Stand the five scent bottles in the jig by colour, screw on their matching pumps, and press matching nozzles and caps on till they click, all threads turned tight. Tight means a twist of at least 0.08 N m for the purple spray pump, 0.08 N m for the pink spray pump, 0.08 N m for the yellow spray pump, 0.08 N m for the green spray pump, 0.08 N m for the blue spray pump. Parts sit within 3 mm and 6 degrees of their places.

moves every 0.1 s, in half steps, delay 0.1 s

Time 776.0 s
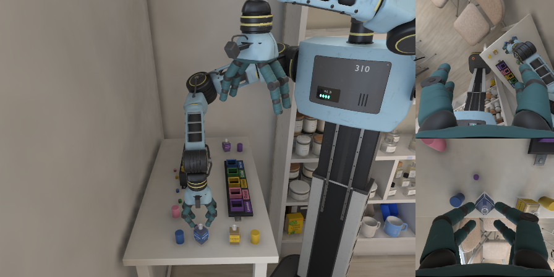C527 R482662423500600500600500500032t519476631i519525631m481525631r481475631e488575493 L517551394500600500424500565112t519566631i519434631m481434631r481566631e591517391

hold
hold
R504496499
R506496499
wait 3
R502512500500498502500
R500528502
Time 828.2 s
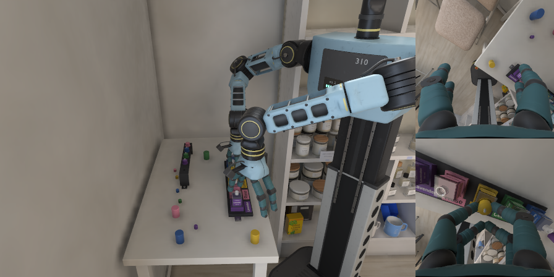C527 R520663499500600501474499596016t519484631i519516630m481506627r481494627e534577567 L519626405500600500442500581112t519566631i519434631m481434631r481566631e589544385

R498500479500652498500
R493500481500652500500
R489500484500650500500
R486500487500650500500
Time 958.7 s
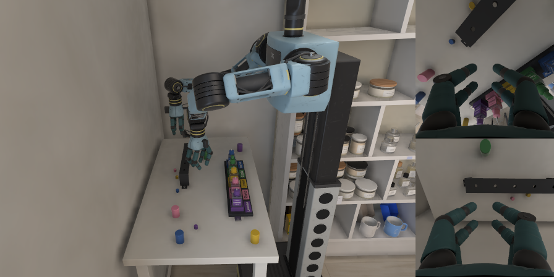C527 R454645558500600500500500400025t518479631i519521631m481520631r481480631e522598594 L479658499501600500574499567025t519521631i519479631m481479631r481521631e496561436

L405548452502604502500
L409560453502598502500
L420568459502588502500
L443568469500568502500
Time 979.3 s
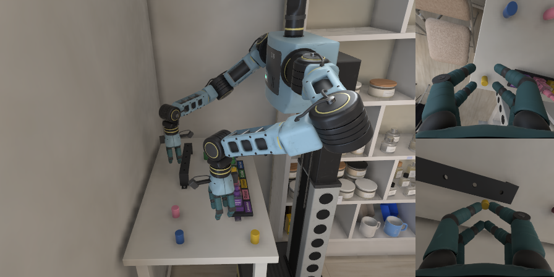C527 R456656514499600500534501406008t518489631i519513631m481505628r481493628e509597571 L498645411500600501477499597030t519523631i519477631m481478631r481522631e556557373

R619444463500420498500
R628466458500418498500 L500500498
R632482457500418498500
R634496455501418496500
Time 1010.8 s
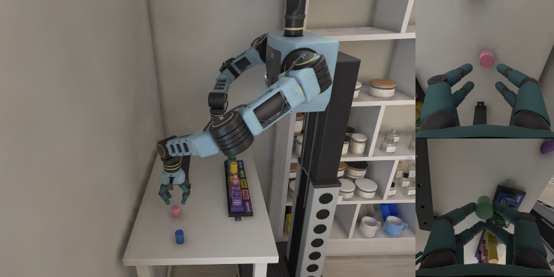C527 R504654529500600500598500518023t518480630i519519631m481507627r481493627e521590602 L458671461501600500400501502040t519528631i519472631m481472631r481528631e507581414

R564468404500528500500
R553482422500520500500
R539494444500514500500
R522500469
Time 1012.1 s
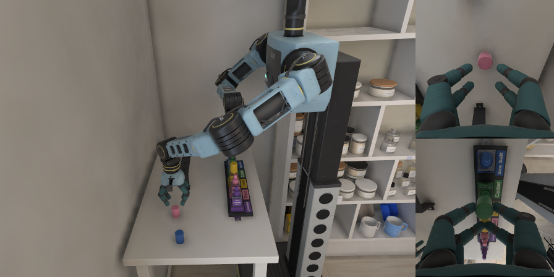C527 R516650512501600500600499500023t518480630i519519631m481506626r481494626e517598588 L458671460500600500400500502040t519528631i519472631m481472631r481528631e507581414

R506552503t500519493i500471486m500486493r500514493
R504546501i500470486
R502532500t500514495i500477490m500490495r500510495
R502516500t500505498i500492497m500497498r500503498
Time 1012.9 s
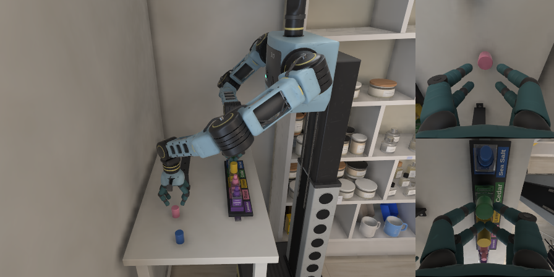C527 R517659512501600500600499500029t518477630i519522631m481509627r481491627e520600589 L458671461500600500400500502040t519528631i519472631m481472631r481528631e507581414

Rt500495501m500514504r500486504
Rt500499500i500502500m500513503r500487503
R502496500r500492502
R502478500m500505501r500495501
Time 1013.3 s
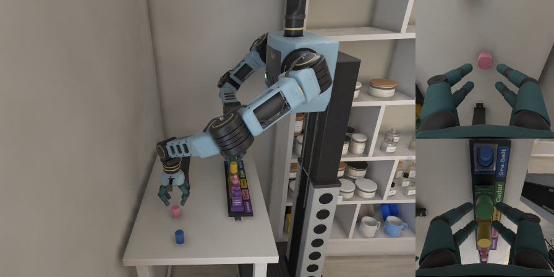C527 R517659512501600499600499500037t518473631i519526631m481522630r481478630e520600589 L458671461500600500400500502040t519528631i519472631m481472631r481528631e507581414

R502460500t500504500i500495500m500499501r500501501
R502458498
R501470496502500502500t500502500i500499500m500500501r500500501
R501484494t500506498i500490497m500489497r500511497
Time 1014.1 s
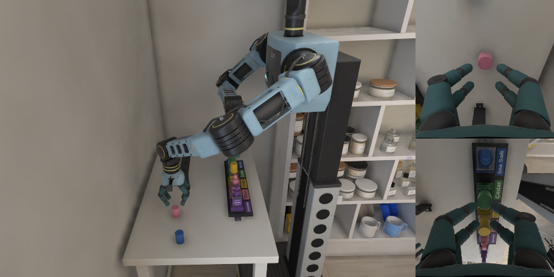C527 R516653511500600500600500500018t518481630i519515629m481515629r481485629e518599588 L458671461500600500400500502040t519528631i519472631m481472631r481528631e507581414

Rt500502501i500500502m500499502r500501502
Rt500504500i500498501m500497501r500503501
Rt500505500i500496500m500496500r500504500
Rt500505500i500496500m500495500r500505500
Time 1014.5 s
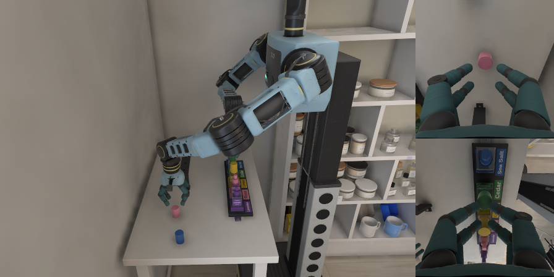C527 R516653511500600500600500500013t518485631i519514631m481513631r481487631e518599588 L458671461500600500400500502040t519528631i519472631m481472631r481528631e507581414

Rt500505500i500495500m500495500r500505500
Rt500505500i500496500m500495500r500505500
Rt500505500i500496500m500495500r500505500
Rt500505500i500495500m500496500r500504500
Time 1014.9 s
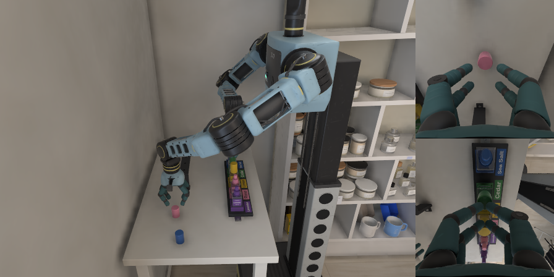C527 R516653511500600500600500500002t518491631i519509631m481508631r481492631e518599588 L458671461500600500400500502040t519528631i519472631m481472631r481528631e507581414

R502500500t500504500
R502502500t500505498i500493497m500491496r500509496
Rt500508497i500488495m500486494r500514494
Rt500504498i500494497m500492497r500508497
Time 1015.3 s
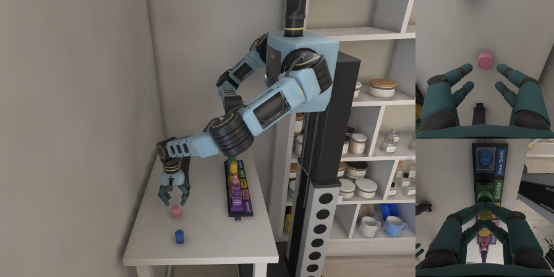C527 R516653511500600500600500500000t518495631i519507631m481506632r481494632e518599588 L458671461500600500400500502040t519528631i519472631m481472631r481528631e507581414

R504502501i500495498m500493497r500507497
R504506501t500503499m500494497r500506497
R502512500t500503499i500495498
R502518500
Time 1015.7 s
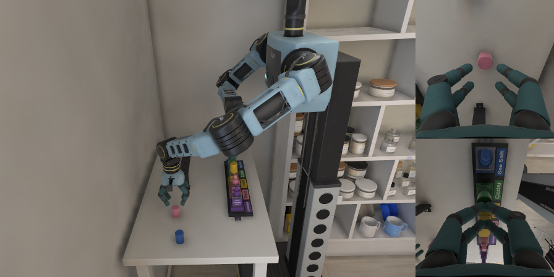C527 R517654511500600500600500500000t518495631i519507631m481506632r481494632e518599588 L458671461500600500400500502040t519528631i519472631m481472631r481528631e507581414

R502524500t500507497i500489495m500488494r500512494
R502528502t500515491i500476485m500474484r500526484
R502530500t500523484i500465474m500464472r500536472
Rt500524485m500463472r500537472
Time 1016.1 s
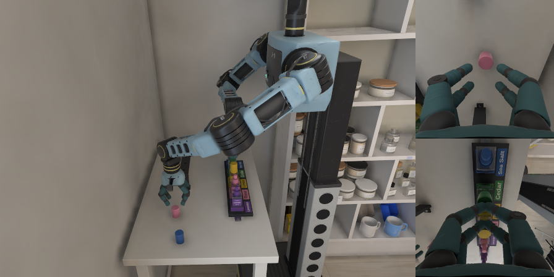C527 R516654511500600501600500500000t519495630i519506630m481505631r481495631e518599587 L458671461500600500400500502040t519528631i519472631m481472631r481528631e507581414

Rt500523486i500466476
Rm500464472
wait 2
R500500500500500500500 L500500500
hold
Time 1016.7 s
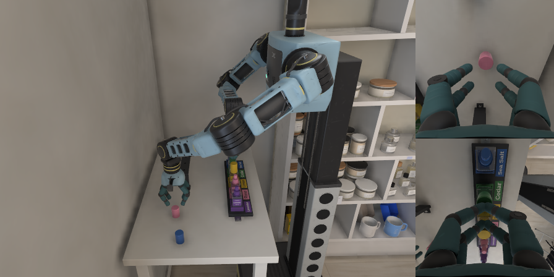C527 R517655511500600502600500500000t518496629i519505629m481505631r481495631e518600587 L458671461500600500400500502040t519528631i519472631m481472631r481528631e507582414

hold
hold
Ri500466475
R502492500t500518490i500472482m500470479r500530479 L502506500
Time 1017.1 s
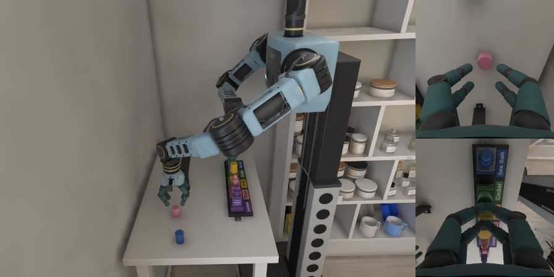C527 R516654511500600502600500500000t518496629i519505630m481505631r481495631e518600586 L458672460500600500400500502040t519528631i519472631m481472631r481528631e507581414

R500474502t500512494i500480489m500478487r500522487 L500520498
R485460516t500508495i500484491m500482489r500518489 L500534498t500495500i500505500m500505500r500495500
R462454542498500500500t500497498i500498496m500497495r500503495 L502538498
R439460568t500483501i500515500m500515499r500485499 L504532501t500495500i500510500m500510500r500495500
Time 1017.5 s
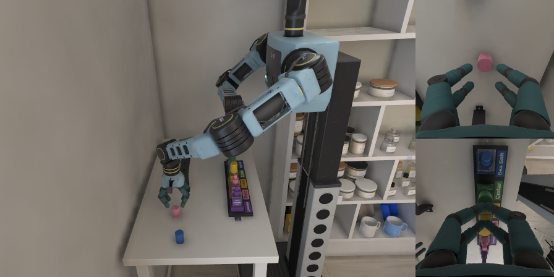C527 R515650512500600502600500500000t518495629i519506630m481505631r481495631e517597589 L457675460500600500400500502035t519525631i519474631m481474631r481526631e508584416

R421468587498500500500t500479502i500521502m500521501r500479501 L504520501t500495500i500504500m500505500r500495500
R416476595498500502500t500484502i500518503r500482502 Lt500495500i500505500m500505500r500495500
R416486593498500502500t500493501m500510501 Lt500499500i500501500m500501500r500498500
R429494577498500502500t500499500i500503500r500497500 Lt500497498i500507498m500506498r500495498
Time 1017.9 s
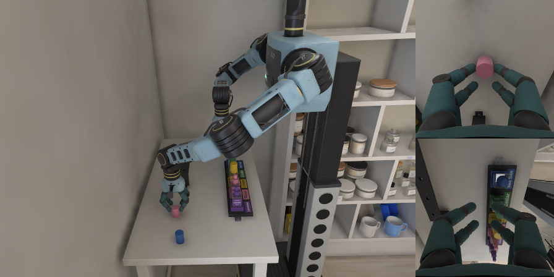C527 R502645526500600500600500500032t518475631i519523631m481523631r481477631e520588602 L458678460500600500400500502026t519521631i519478631m481481631r481520631e508585417

R447506555 Lt500493497i500514495m500511496r500489496
R467510535t500501500m500499500 L504492501t500489496i500518493m500515494r500486494
R485508518t500501500i500499500 L512476502t500490497i500516494m500511496r500489496
Rt500501500r500501500 L531458510t500489497i500517495
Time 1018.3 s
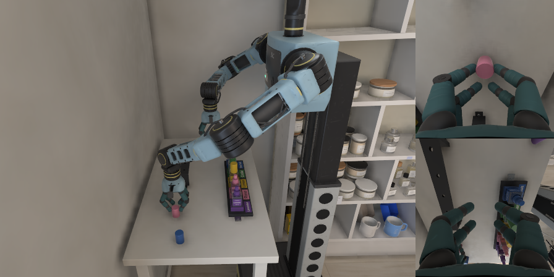C527 R494645535500600499600500500033t518475631i519525631m481525631r481475631e522585606 L458678460500600500400500502024t519520630i519480630m481490628r481511628e508585417

R502500500500500500500 L557444521
Rt500501500 L582436531
Ri500499500m500499500r500501500 L601434539
L610432542
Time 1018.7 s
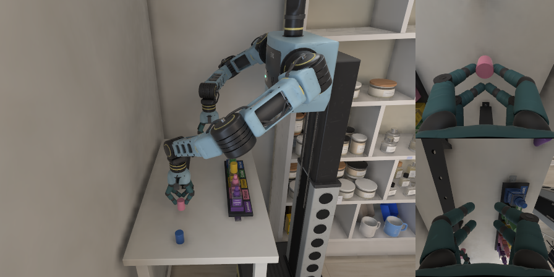C527 R493646536500600499600500500031t518476631i519524631m481524631r481476631e522585607 L467669464499600500400499502024t519520630i519480631m481494626r481508626e510580408

L616434543
L618436546
L620438546
L620440546e496490501
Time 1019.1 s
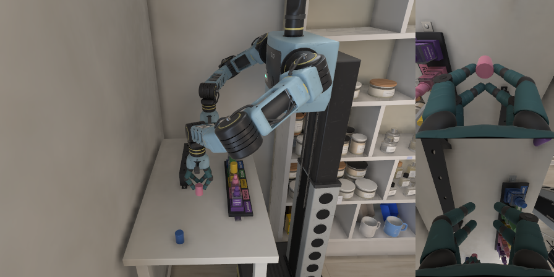C527 R493646536500600499600500500030t518477631i519523631m481523631r481477631e522585607 L485658472499600500400499502024t519520630i519480631m481494626r481508626e512578404

L622444546
L620452546
L614462543
L597478536
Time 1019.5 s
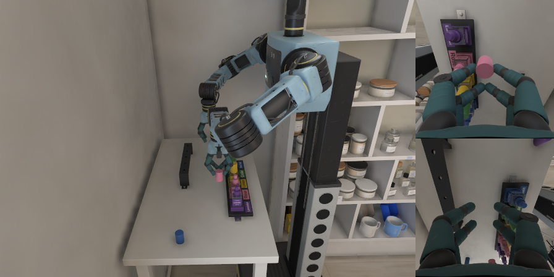C527 R493646536500600499600500500030t518477631i519523631m481523631r481477631e522585607 L502650479499600500400499502024t519520630i519480631m481494626r481508626e511577405

L572498527
L544510516
L521510508
hold
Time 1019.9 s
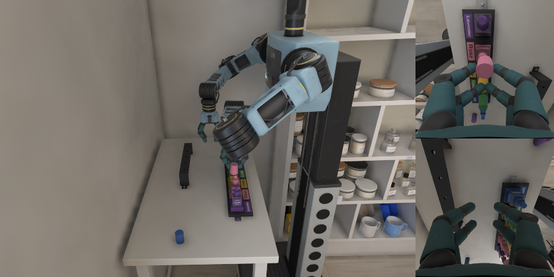C527 R493646536500600499600500500030t518477631i519523631m481523631r481477631e522585607 L515648484499600500400499502024t519520630i519480631m481494626r481508626e510580409

hold
L502500498
hold
L502502498t500488496i500521491m500506498r500495498
L502512498498500498500t500481492i500531484m500514492r500486492
L500526498497500495500t500480492i500532483m500515491r500484491
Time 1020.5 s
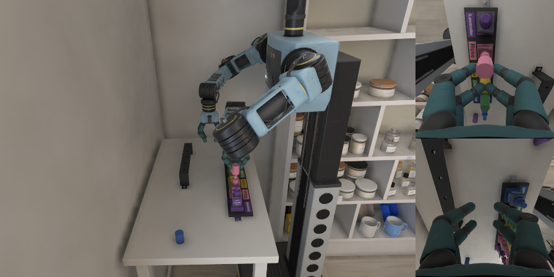C527 R493646536500600499600500500030t518477631i519523631m481523631r481477631e522585607 L516649484500600500400500502023t519520630i519480631m481495626r481507626e510581409

L502542500t500479492i500532484m500515491
L502552500
L502546498
L502532498t500485494i500525489m500511494r500489494
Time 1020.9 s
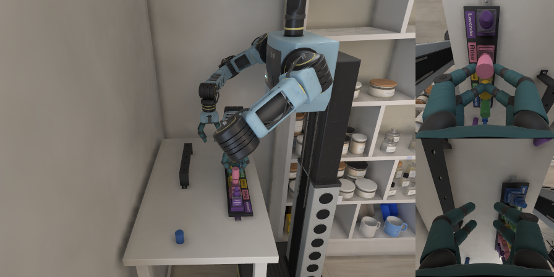C527 R493646536500600499600500500030t518477631i519523631m481523631r481477631e522585607 L516655484502600499400502502023t519519630i519481631m481496626r481506626e510584411

L502518498t500495498i500509497m500504498r500496498
Lt500501500i500499500m500499500r500501500
Lt500503500i500497500m500497500r500503500
Lt500505500i500495500m500495500r500505500
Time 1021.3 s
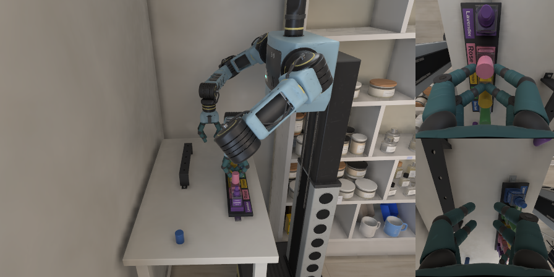C527 R493646536500600499600500500030t518477631i519523631m481523631r481477631e522585607 L516659484502600499400502502025t519521630i519480631m481495626r481507626e511585411

Lt500507501i500494500m500486503r500512503
Lt500504501i500496500m500485504r500513504
Lt500501501m500486504r500512504
L502496498t500499500r500508502
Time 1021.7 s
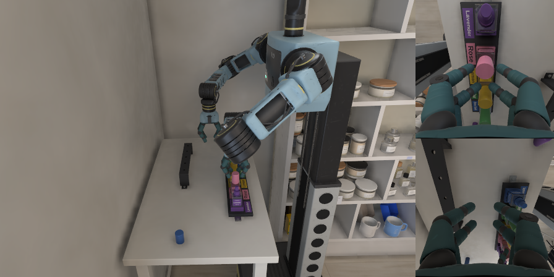C527 R493646536500600499600500500030t518477631i519523631m481523631r481477631e522585607 L516659484502600499400502502037t519527631i519474631m481482629r481519629e511585411

L502478498m500495501r500505501
L502460498t500495500i500505500m500501501r500499501
L502458498502500502500t500493498i500509498m500509498r500491498
L502470498501500504500t500496500i500504500m500502500r500497500
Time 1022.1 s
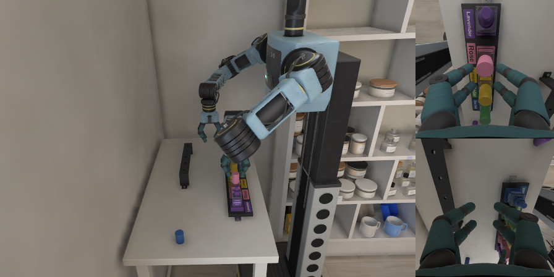C527 R493646536500600499600500500030t518477631i519523631m481523631r481477631e522585607 L516656484502600499400502502032t519524631i519476631m481477631r481523631e511584410

L502484500501500504500t500491497i500513496m500513496r500487496
Lt500501501i500499501m500499501r500501501
Lm500497501r500504501
L502500498t500499502i500501502m500500502r500500502
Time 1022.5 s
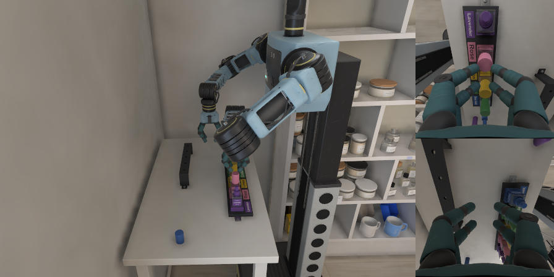C527 R493646536500600499600500500030t518477631i519523631m481523631r481477631e522585607 L516653484500600500400500502020t519519630i519483630m481484630r481516630e511583410

Li500503501
L502502498t500495500i500504500
Lt500494500i500505500m500505500r500496500
Lt500494500i500505500m500505500r500495500
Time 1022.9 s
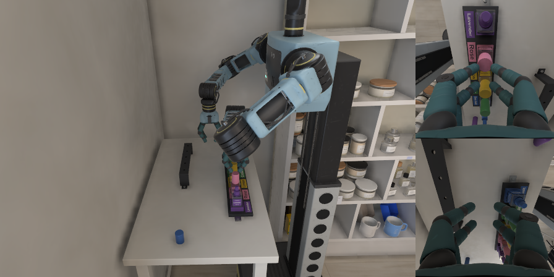C527 R493646536500600499600500500030t518477631i519523631m481523631r481477631e522585607 L516653484500600500400500502017t519517631i519484631m481484631r481516631e511583410

Lt500494500i500505500m500505500r500495500
Lt500494500i500505500m500505500r500495500
Lt500494500i500505500m500505500r500495500
Lt500495500i500505500m500505500r500495500
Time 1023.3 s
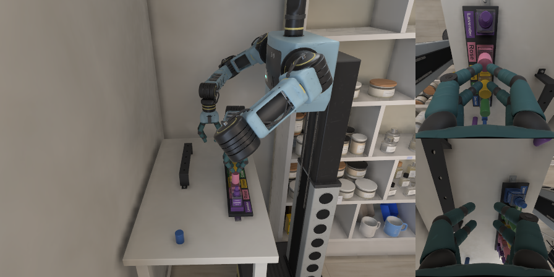C527 R493646536500600499600500500030t518477631i519523631m481523631r481477631e522585607 L516653484500600499400500502002t519508631i519490631m481490631r481510631e511583410

Li500505500m500505500r500495500
Lt500496498i500504498m500504498r500496498
Lt500494497i500508497m500507497r500493497
Lt500495498i500506498m500505498r500495498
Lm500505498
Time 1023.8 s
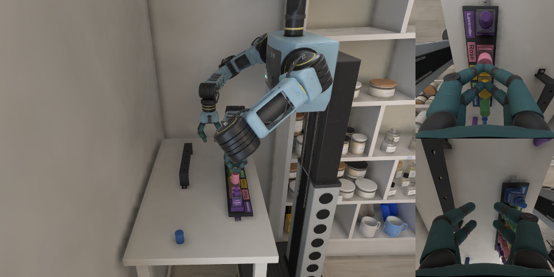C527 R493646536500600499600500500030t518477631i519523631m481523631r481477631e522585607 L516653484500600500400500502000t519505631i519493632m481494631r481507631e511583410

L502502498
L502508498i500506497r500495498
L502514498e497498504
L502518500t500496498
L502524500t500492496i500512495m500511495r500489495
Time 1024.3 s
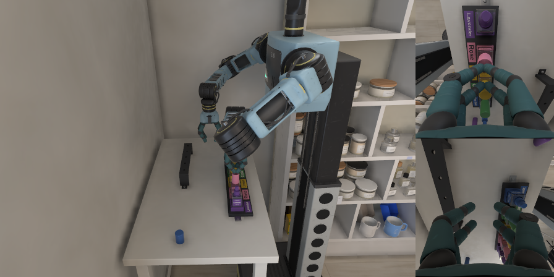C527 R493646536500600499600500500030t518477631i519523631m481523631r481477631e522585607 L516654484500600499400500502000t519505631i519492631m481494631r481507631e511583410

L502528498t500484491i500526486m500524486r500476486
L502528498t500476484i500536474m500535474r500466474
L500528498t500476484m500534473r500466473
L500528498m500534474r500466474
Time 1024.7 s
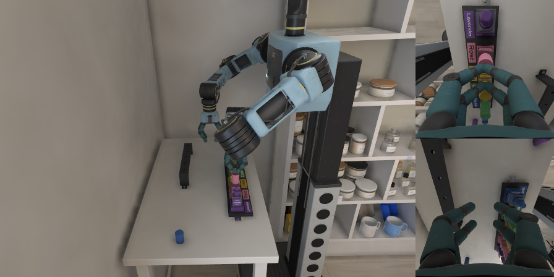C527 R493646536500600499600500500030t518477631i519523631m481523631r481477631e522585607 L517654484500600498400500502000t519503630i519494630m481495630r481505630e510583411

hold
hold
R487490504 L500508498t500480489i500530481m500529480r500471480
R474484511 L497486495t500483491i500526485m500525484r500475484
R449480525 L483464481504504501500t500485492i500523487m500522486r500477486
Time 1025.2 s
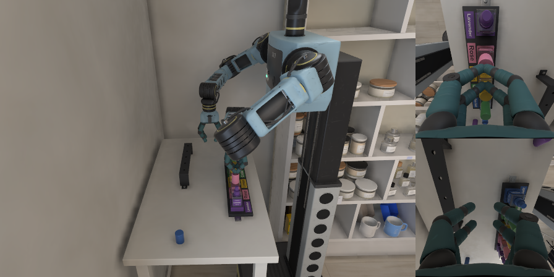C527 R492645536500600499600500500030t518477631i519523631m481523631r481477631e522585607 L517654484500600498400500502000t519503630i519494630m481495630r481505630e510583411

R428482536 L464446461504508501500t500486493i500522488m500521487r500479487
R413486545 L445454433502514500500t500495497i500513493m500511493r500489493
R402492549502500500500 L426480413500518500500t500511500i500494499m500492499r500508499
R402498547 L414510401500522500500t500523501i500480501m500479501r500521501
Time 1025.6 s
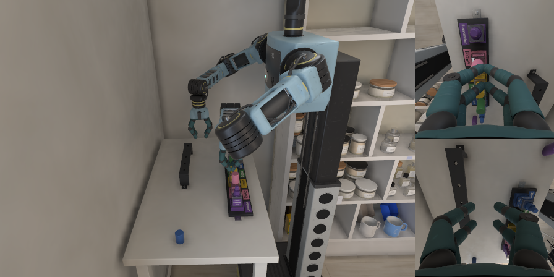C527 R480643542500600499600500500030t518477631i519523631m481523631r481477631e521582607 L510648477500600500400500507000t519505630i519494630m481495630r481506630e511578404

R411506543 L407526398500524500500t500522501i500478501m500478501r500521501
R433512533502500502500 L407538396500526500500t500514501r500516501
R455516524 L409542398500526500500i500492500
R477512512 L410546400500528502500
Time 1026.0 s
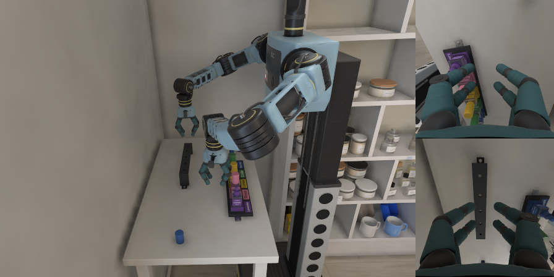C527 R465644549501600500600499500030t518477631i519523631m481523631r481477631e517581605 L493653458501600500403501523038t519527631i519473631m481473631r481527631e520571392

L412548401500528502500
L414550401500526502500e503496496
R502500500 L414554403500524502500
L419554410500522502500
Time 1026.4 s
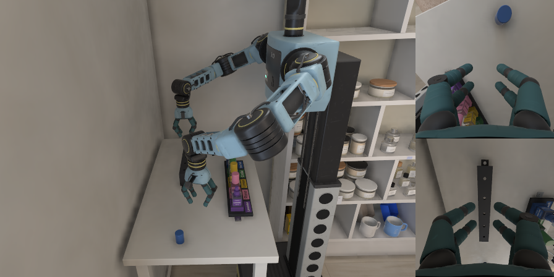C527 R464645550500600500600500500030t518477631i519523631m481523631r481477631e517581604 L480660444501600500407501536039t519528631i519472631m481472631r481528631e522570390

L425552419500518502500
L444546437498514502500
L461536456
L482522478
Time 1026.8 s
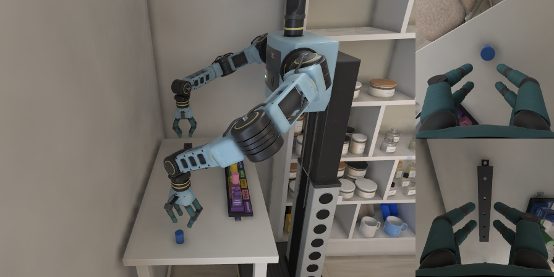C527 R464645550500600500600500500030t518477631i519523631m481523631r481477631e517581605 L467669430501600500411501545039t519528631i519472631m481472631r481528631e520573392

L494510491500502502500
hold
hold
hold
hold
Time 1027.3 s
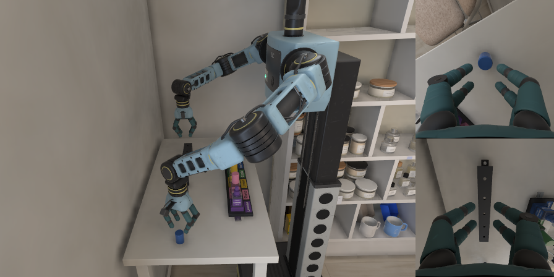C527 R464645550500600500600500500030t518477631i519523631m481523631r481477631e517581605 L466671428500600500411500546039t519528631i519472631m481472631r481528631e519573393

hold
L502500502
hold
hold
L504498503
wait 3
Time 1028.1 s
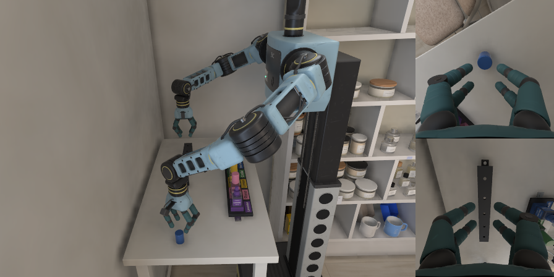C527 R464645550500600500600500500030t518477631i519523631m481523631r481477631e517581605 L466671429500600500411500546039t519528631i519472631m481472631r481528631e519574393

L500516498
L501530496t500495500i500505500m500505500r500495500
L500542498
L500540498t500495500r500495500
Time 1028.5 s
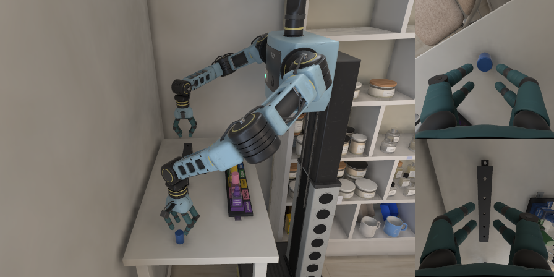C527 R464645550500600500600500500030t518477631i519523631m481523631r481477631e517581605 L466674428500600500411500546035t519525631i519474631m481474631r481526631e519575394

L502528500
Lt500494498i500508498m500508498r500492498
L502504500t500498499i500503499m500503499r500497499
Lt500494498i500508498m500508498r500492498
